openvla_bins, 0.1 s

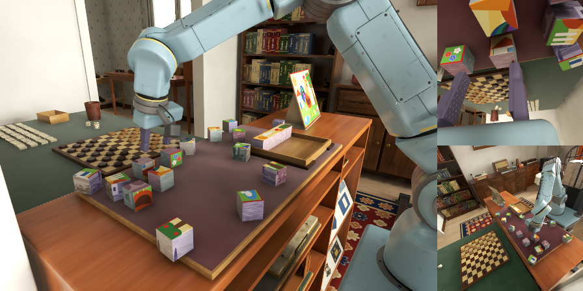R -157 -1 592, -21 85 48, -62 27 -74, 52. Base. Camera 309, 0 -94 -34

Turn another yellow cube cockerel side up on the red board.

127 130 128 128 128 128 183 128 128 128
